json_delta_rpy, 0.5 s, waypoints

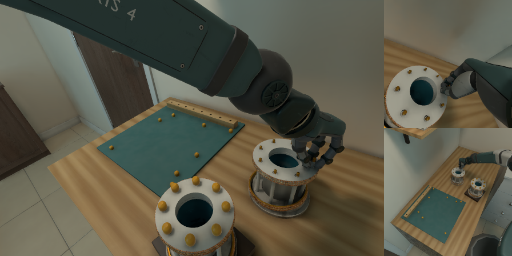R 723 -264 134, 10 -3 -99, 91 -40 11, 0, tips 15 39 124, 21 50 126, 4 55 125. Base. Camera 403 -362 425, 44 70 -57, 79 -61 -13

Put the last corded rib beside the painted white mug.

{"arm": {"position": {"x": 0.1, "y": 0.0, "z": 0.9}, "rotation": {"roll": 0.1, "pitch": 0.0, "yaw": 0.1}, "grip": 0.24, "thumb": {"thumb_x": -0.1, "thumb_y": -11.6, "thumb_z": 0.1}, "index": {"index_x": 0.5, "index_y": 16.3, "index_z": 0.4}, "middle": {"middle_x": 0.0, "middle_y": 10.7, "middle_z": 0.0}}, "base": {"forward": 0.1, "left": 0.0, "turn_left": 0.0}}
